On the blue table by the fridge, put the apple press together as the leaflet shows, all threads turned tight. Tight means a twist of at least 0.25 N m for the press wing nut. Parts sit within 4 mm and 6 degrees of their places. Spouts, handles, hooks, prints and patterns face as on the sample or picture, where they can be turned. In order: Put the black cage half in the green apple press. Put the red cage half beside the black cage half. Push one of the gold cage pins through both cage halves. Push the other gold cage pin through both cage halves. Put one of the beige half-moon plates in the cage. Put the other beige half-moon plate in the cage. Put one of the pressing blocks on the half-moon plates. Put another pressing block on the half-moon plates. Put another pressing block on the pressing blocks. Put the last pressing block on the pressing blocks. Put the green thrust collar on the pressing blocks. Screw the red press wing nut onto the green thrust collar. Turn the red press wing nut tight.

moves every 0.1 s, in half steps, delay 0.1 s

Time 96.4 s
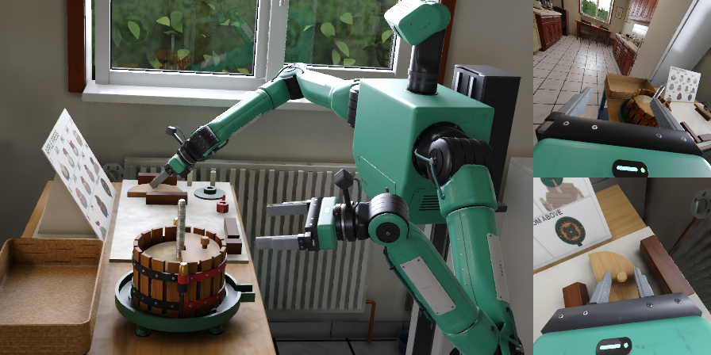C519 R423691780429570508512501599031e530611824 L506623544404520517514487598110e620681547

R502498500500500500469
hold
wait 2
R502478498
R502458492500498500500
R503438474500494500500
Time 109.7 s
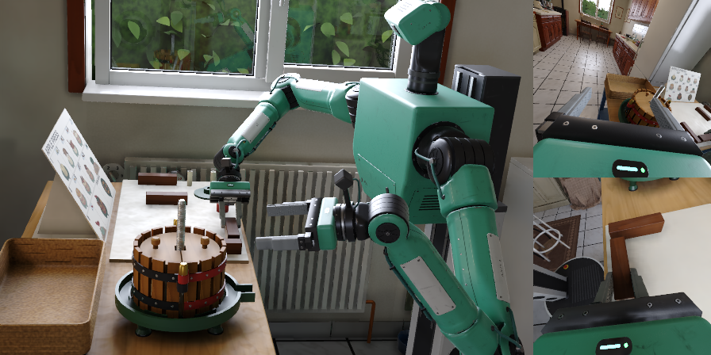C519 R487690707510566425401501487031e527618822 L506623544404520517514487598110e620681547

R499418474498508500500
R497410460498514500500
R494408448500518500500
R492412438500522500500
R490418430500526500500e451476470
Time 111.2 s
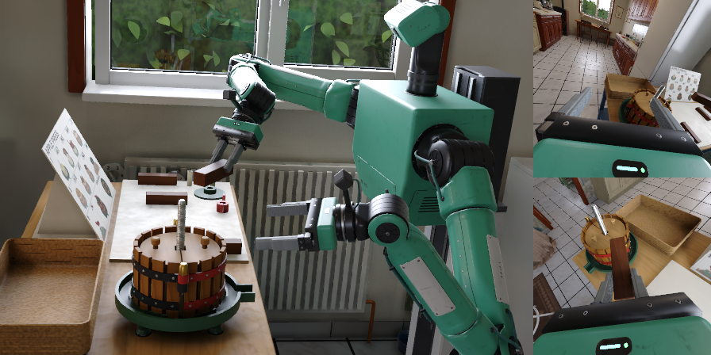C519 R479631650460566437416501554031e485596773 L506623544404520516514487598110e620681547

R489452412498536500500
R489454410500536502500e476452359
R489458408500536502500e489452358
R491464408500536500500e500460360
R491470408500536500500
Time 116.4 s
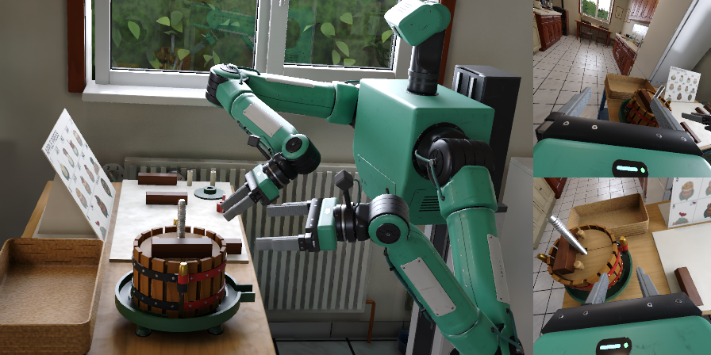C519 R487653634425565487484501599052e480594717 L506624544404520517514487598110e620681547

R521530601500504498500e492494562
R521532601e492506564
R519534601e498486558
R519538599e500486554
R517542595e498512560
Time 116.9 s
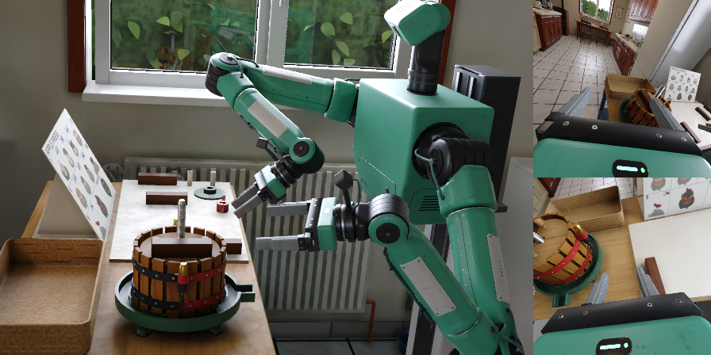C519 R492662661425565488485501599052e478591734 L506624544404520517514487598110e620681547

R511548590502502500500e496528562
R504554574e496532552
R500552554500502500500e499532536
R499544532e499530520
R496530514e498518512
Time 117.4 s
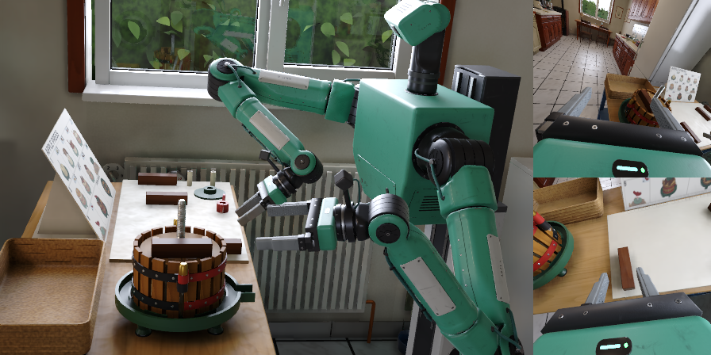C519 R492676678425565489486501599052e478600746 L506623544404520517514487598110e620681547

R496516506
hold
hold
hold
R494512500
R486530500
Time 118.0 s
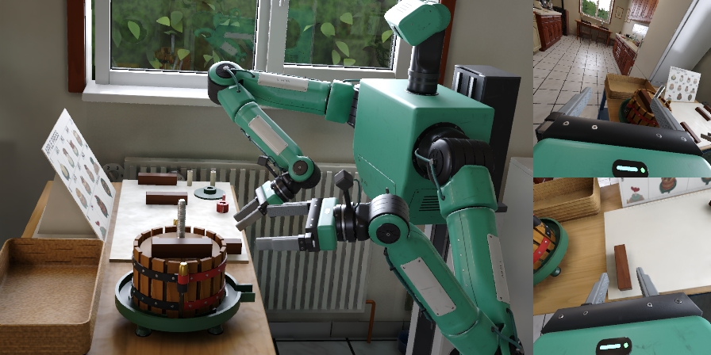C519 R491679678425565489487501599052e478602746 L506624544404520517514487598110e620681547

R480544501
R478548499e498524502
R482542499e498518498
R488532500e498514498
R492522502
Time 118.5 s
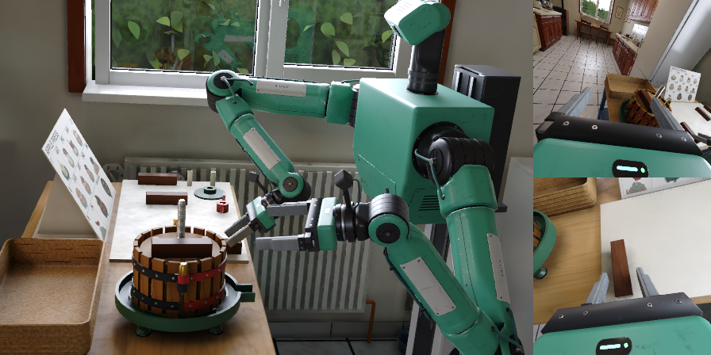C519 R486691678425565489487501599052e477608746 L506624544404520517514487598110e620681547

R494514502
hold
R500500502
R502500502500500500460
R502500502500500500460
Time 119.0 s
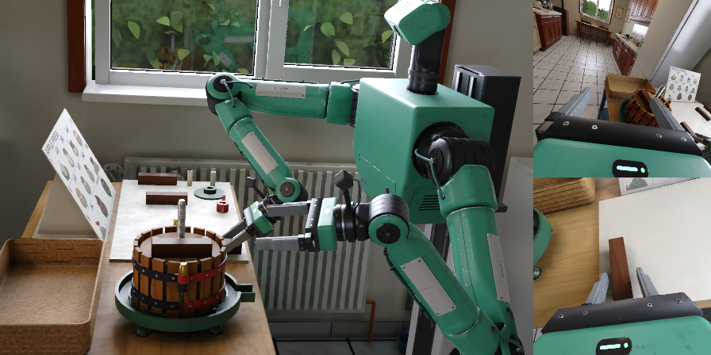C519 R485693678425565489487501599044e477609746 L506624544404520517514487598110e620681547

R500498502500500500460
R500498502500500500490
R502498500500500500490
R502498500500500500490
hold
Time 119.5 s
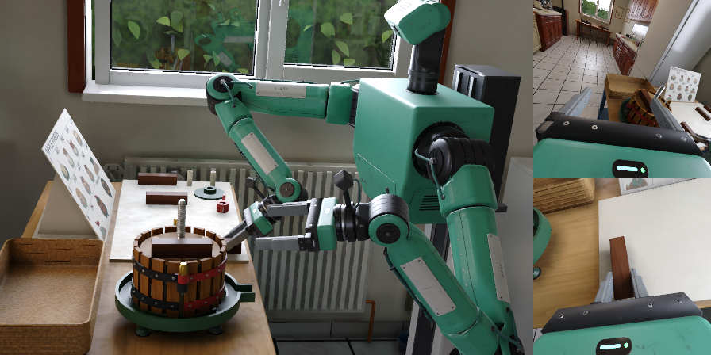C519 R485693677425566490487500599031e477609746 L506624544404520517514487598110e620681547

hold
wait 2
R500478502
R500454498
R498432486e502450500
R495418470e500438494
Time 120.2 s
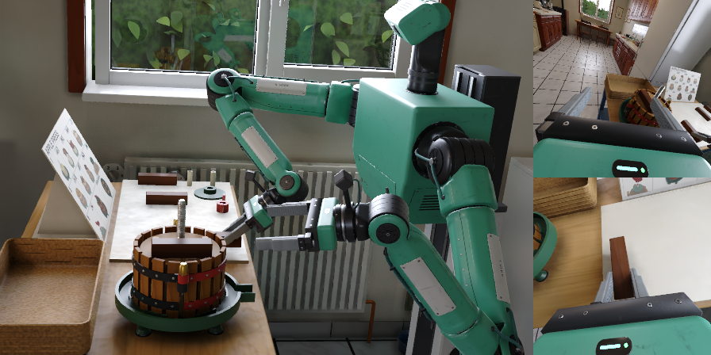C519 R484684676425566489487501599031e478603747 L506624544404520517514487598110e620681547

R489410454500498500500e504436486
R486410444e507438476
R484414435e507444466
R482418429e507450462
R482422425e507456458
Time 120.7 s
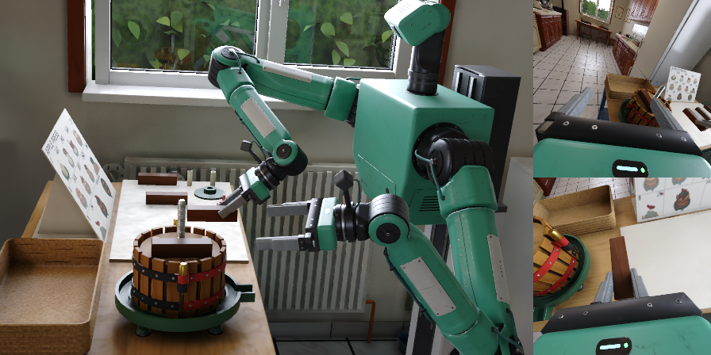C519 R480660659426566489486500599031e479586739 L506624544404520517514487598110e620681547

R480426421498498502500e509462454
R479434417e510468450
R477442413500498500500e510476442
R477450407500498500500e510484436
R477462403e510492432
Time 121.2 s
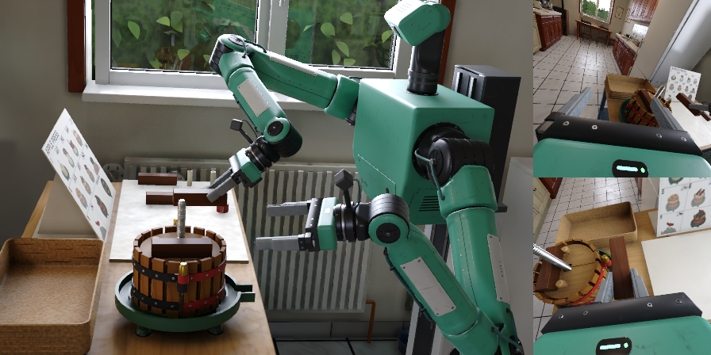C519 R474643635426566488485500599031e482578724 L506623544403520516514487598110e620681547

R475478401498496502500e512504424
R475494401e512514422
R479520419
R484542441
R491544470
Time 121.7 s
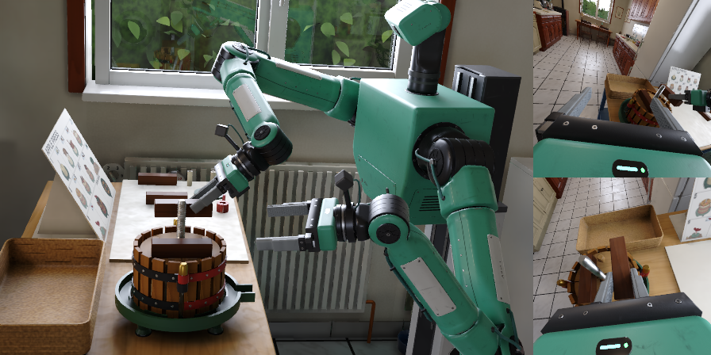C519 R468645611426566487483501599031e485583705 L506624543404520517514487598110e620681547

R498536492
R502518502
R502504504
hold
hold
R502508500
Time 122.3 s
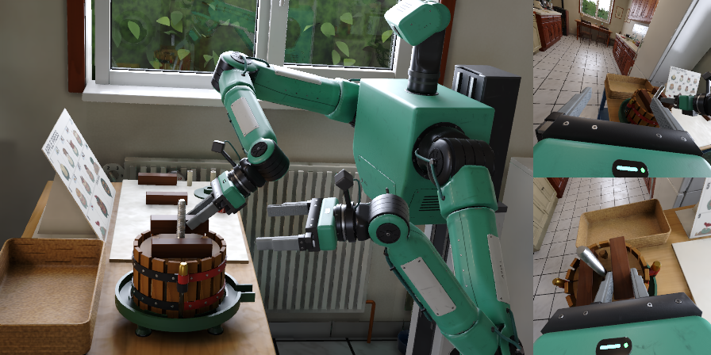C519 R467650609426566486483501599031e485586703 L506624544404520517514487598110e620681547

R504516496
R506516496500500502500
R504514498
R502512500
R502510502
